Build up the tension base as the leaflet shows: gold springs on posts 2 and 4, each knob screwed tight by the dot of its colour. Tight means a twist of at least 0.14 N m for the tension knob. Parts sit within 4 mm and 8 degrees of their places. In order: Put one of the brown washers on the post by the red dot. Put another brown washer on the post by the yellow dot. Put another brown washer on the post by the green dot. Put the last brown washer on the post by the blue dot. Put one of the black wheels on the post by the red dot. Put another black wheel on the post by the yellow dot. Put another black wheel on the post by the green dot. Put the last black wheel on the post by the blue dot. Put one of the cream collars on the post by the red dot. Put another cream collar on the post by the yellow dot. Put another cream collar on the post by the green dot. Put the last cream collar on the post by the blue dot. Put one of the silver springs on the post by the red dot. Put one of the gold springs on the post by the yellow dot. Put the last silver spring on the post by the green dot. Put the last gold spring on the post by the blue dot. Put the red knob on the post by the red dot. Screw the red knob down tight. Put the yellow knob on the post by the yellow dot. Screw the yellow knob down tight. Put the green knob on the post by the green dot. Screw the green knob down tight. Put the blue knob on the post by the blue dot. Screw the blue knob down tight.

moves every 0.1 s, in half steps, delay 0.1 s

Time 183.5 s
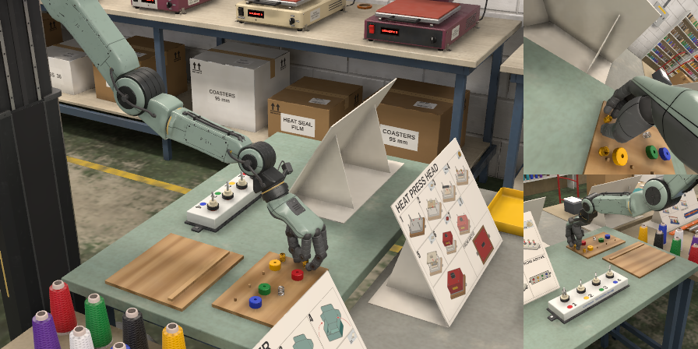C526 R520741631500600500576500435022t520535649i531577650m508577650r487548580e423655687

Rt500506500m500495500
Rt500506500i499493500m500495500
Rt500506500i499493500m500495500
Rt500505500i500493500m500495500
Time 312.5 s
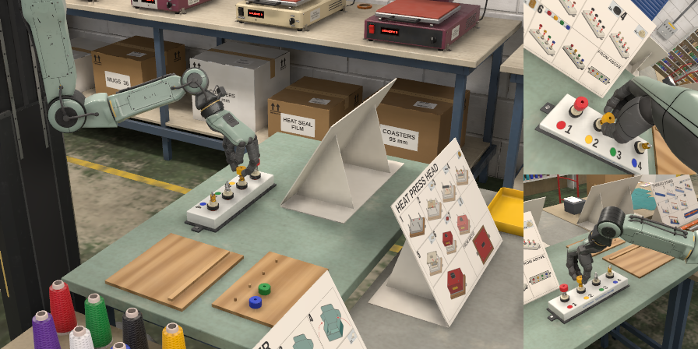C526 R481723721500600501579500439019t520538648i531576650m508576649r487552567e369679720

R501498503499572502500
R501498503499578502500
R501500503499582502500
R502498501501584503500
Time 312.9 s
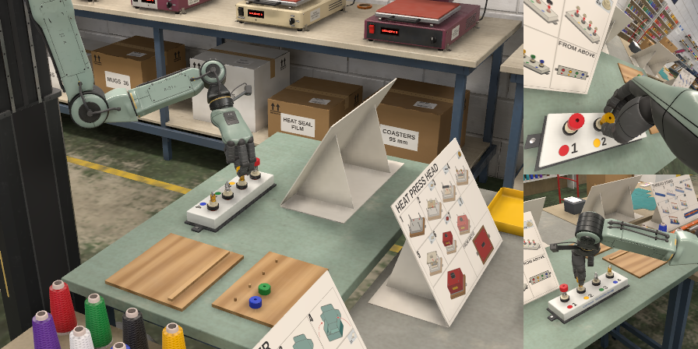C526 R481723721501600500534500406019t520538648i531576650m508576649r487552567e382678724

R502498501501574503500
R502498501499542502500
hold
hold
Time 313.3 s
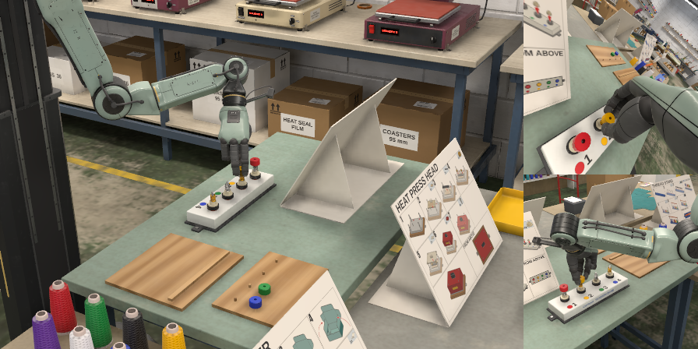C526 R481723721501600499491499400019t519538648i531576650m508576649r487552567e397674729

R499498502502500501500
hold
Rt501507498i499496499m499496499
Rt500501500i500499500m500499500
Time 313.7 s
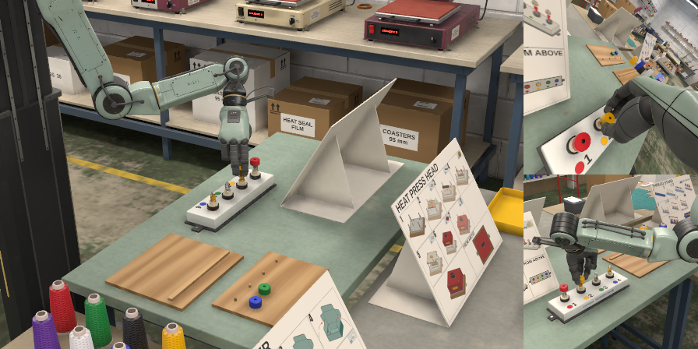C526 R481723721500600500491500400019t520538648i531576650m508576649r487552567e397674729

R500500500500496500500t500499500i500501500m500501500
R500500500
R500500500500496500500t500499500i500501500
Rt500499500m500501500
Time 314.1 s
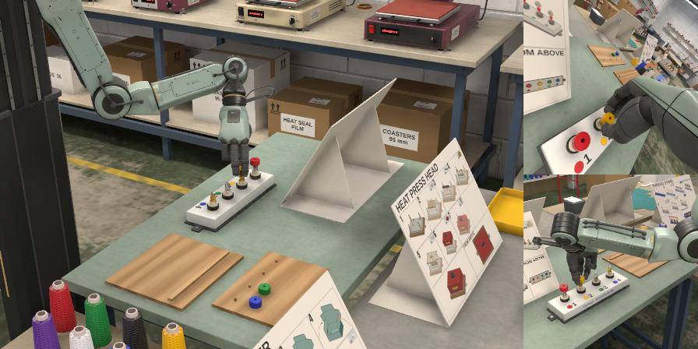C526 R481723721501600500493500400022t519536648i531578650m508578650r487552567e397674729

R497500501500486500500t500497500i500503500m500503500
R497500501500454500500i500502500
R498500499500426500500
R496500498500416500500t500499500r500498504
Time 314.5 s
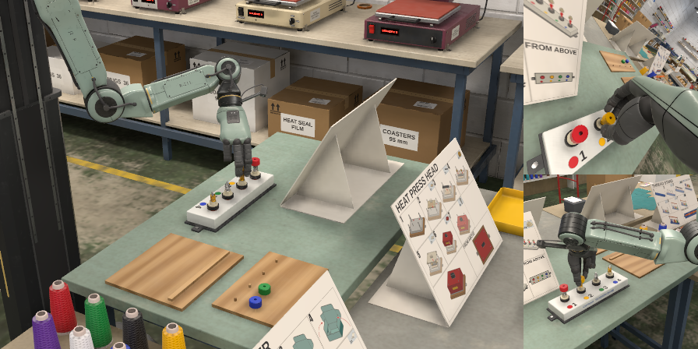C526 R482723722500600500518500402028t519533648i531580650m508581650r487552567e392676728

R496500498500416500500t500499500i500501500r500498506
R498500499501422498500t500498500r500499506
R499500497501428498500r500499506
R499500497501434498500r500499506
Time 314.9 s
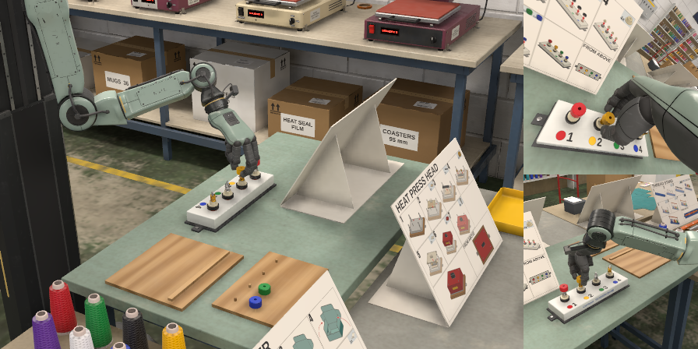C526 R481723721499600500571501430030t519532648i531581650m508581650r487550574e375679722

R498498499501438498500r500498505
R498498499502440496500
R499500497501442498500
R501500498501446498500
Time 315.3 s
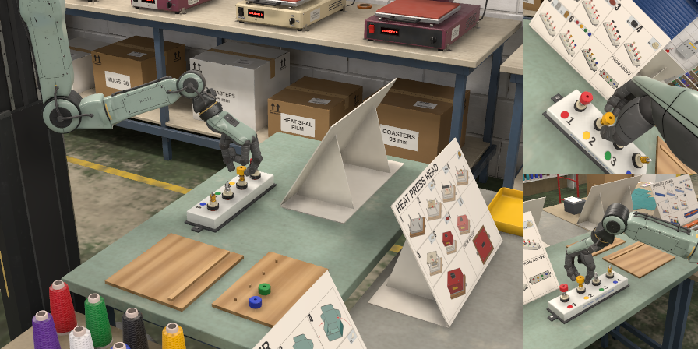C526 R481723721499600500596501471030t519531648i531581650m508581650r487548580e367679720

R501500498501446498500
R501500498501446498500
R501500498500446500500
R499500497500444500500
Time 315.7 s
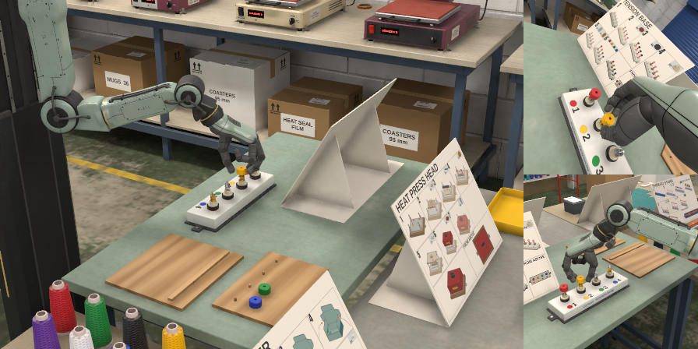C526 R481723721500600500599500512030t519531648i531581650m508581650r487548580e366679720

R501500498500442500500
R501502498502438501500
R501500498502434501500
R502500496499430502500
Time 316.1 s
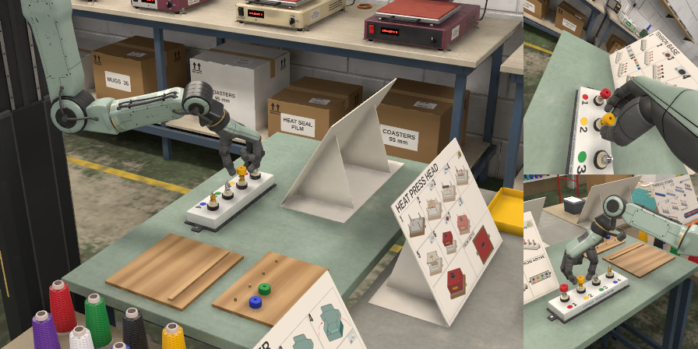C526 R481723721500600500583500556030t519531648i531581650m508581650r487548580e374679718

R502500496499424502500
R503500499501420503500
R503500499501416503500
R503498499499412502500
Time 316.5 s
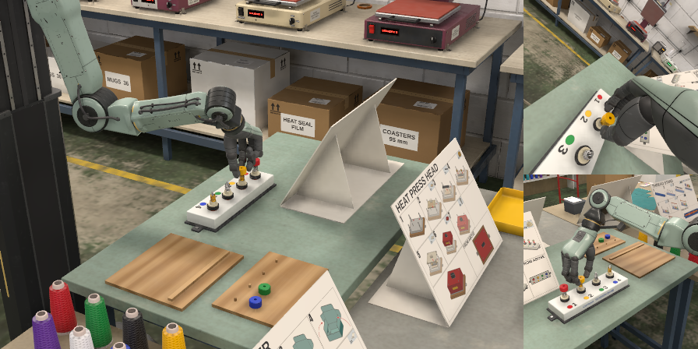C526 R481723720501600500538500593030t519531648i531581650m508581650r487548580e390676713

R502498501499412502500
R502498501501432503500
R500498500501468503500
hold
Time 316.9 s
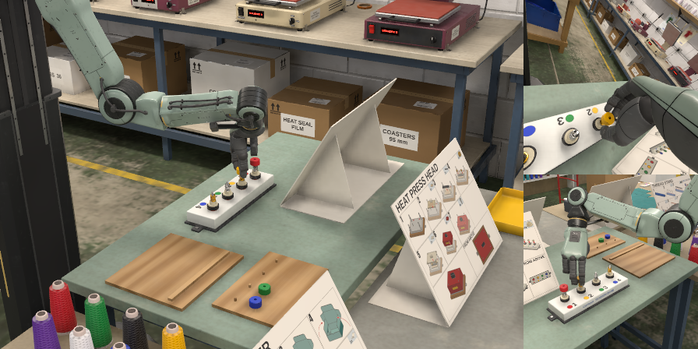C526 R482723720501600501483499599030t519531648i531581650m508581650r487548580e407670710

hold
hold
hold
R500502500497502501500i500498500m500498500
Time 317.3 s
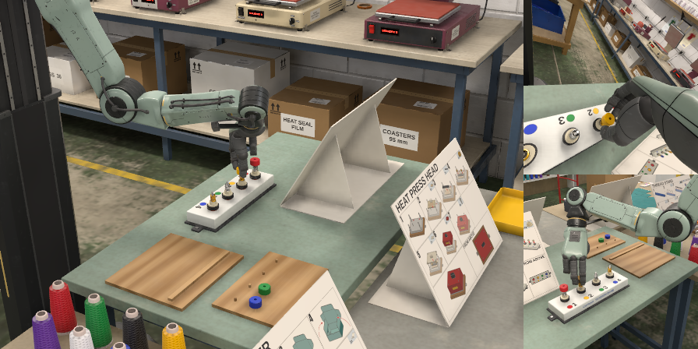C526 R481723720500600501482500598030t519531648i531581650m508581650r487548580e409670710

Rt500504501i500495500m500495500
R500500500500504500500i500495500m500495500
Rt500504500i500495500m500495500
R500500500500504500500t500505500i499500500m500500499
